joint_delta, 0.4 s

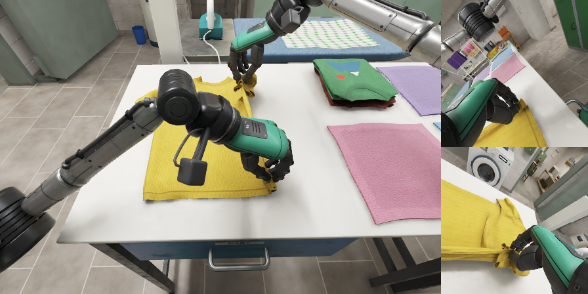R joints 95 28 -80 64 106 -67 -38, 622 -61 985, -1 0 -100, 33 95 0, 0, tips 17 44 122, 21 58 126, 5 56 126, -12 50 122, -27 52 110. L joints 51 25 -51 121 70 -74 -16, 351 -87 950, 1 -20 -98, -1 98 -20, 0, tips 16 -47 121, 18 -61 126, 4 -57 125, -13 -52 122, -28 -54 109. Torso joints 235. Base. Head 0 42. Camera 141 0 1283, 65 0 -76, 0 -100 0

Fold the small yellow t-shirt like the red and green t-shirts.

R502497500497498501506500t503530483i499476489m500489495r500500500l500500500 L498501502500505501500500t504474484i501525490m501510495r500502500l500501500 B500500500
